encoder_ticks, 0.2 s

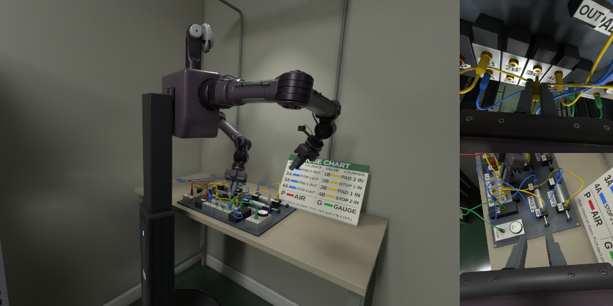R joints 92 83 -100 103 -74 32 14, 396 -319 1125, -8 57 -82, 99 14 0, 30. L joints 69 15 -112 96 -51 10 21, 240 -63 945, -49 -32 -81, 55 -83 0, 12. Torso joints 913. Base. Camera -381 -991 1339, 54 83 -16, 84 -54 4
3089,2993,916,3222,1210,2417,2211,30,2838,2222,777,3142,1466,2167,2292,12,913,0,0,2048

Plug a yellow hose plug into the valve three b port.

3089,2993,915,3222,1209,2417,2210,30,2834,2221,774,3136,1468,2167,2288,0,913,0,0,2048
